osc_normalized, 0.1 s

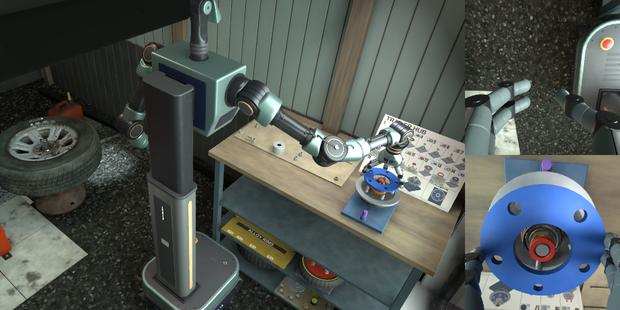R 441 -672 1009, 2 0 -100, -16 99 0, 126, tips 0 -78 144, 12 78 144, -12 78 144. L 105 330 594, -2 12 -99, -8 -99 -12, 30, tips 0 24 145, 12 -23 147, -12 -23 147. Base. Camera -912 -865 2028, 64 46 -62, 61 -79 6

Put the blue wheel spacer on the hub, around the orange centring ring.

[0.001, 0.002, -0.046, 0.000, 0.000, 0.000, -0.96, 0.000, 0.000, 0.000, 0.000, 0.000, 0.000, 0.000, 0.000, 0.000, 0.000, 0.000, 0.000, 0.000, 0.000, 0.000, 0.53, 0.000, 0.000, 0.000, 0.000, 0.000, 0.000, 0.000, 0.000, 0.000, 0.000, 0.000, 0.000]
